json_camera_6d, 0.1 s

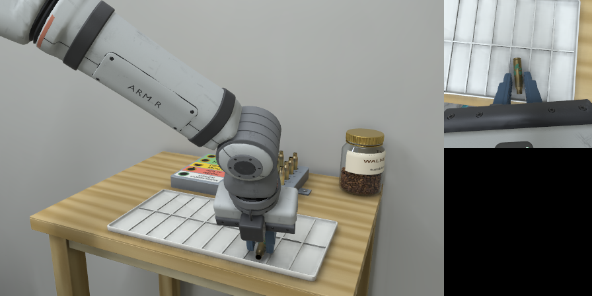R 60 149 650, 13 69 71, 97 7 -24, 19. Camera 355, 0 -96 -29
{"arm": {"position": [0.060, 0.149, 0.650], "rotation": [0.216, -0.722, 0.657, 0.968, 0.071, -0.240], "gripper": 0.019}}

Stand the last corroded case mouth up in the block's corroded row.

{"arm": {"position": [0.061, 0.149, 0.650], "rotation": [0.216, -0.722, 0.658, 0.968, 0.070, -0.240], "gripper": 0.009}}
